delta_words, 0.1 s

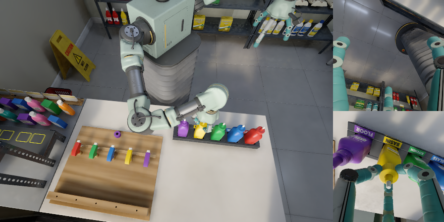R 167 716 324, 0 100 0, 96 0 -30, 28, tips 0 -21 146, 19 11 146, -20 11 146. L 425 463 629, 0 100 0, -69 0 -72, 142, tips 0 82 147, 71 -41 147, -71 -41 147. Base. Camera 879, -1 88 48, 100 1 0

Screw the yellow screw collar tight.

R right 1 down 1 ccw 1 close 15t500514494i482490491m517489491 L right 0 B500500500
